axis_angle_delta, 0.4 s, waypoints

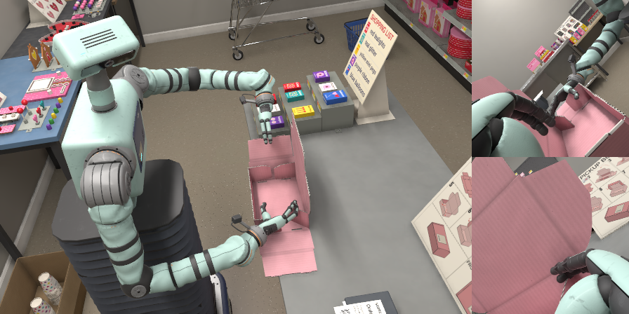R 464 -104 876, 29 95 -6, 95 -29 11, 81, tips 13 -5 103, 18 90 104, 3 89 105. L 473 140 952, -1 -37 -93, 5 93 -37, 54, tips 13 -7 105, 18 -73 105, 3 -73 106. Base. Camera 349 -1020 1832, 1 78 -63, 99 -11 -12

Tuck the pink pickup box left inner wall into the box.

right position: 0.0 0.0 -0.3; rotation: 0.90 0.36 -0.26 0.7; thumb: -0.1 -0.1 0.0; middle: -0.4 0.2 0.0
left position: 0.5 8.2 -1.4; rotation: -0.98 0.15 -0.09 2.8; gripper: 5.5; thumb: 0.0 0.1 0.0; index: 0.0 0.0 -0.1
base: 0.0 0.0 0.0
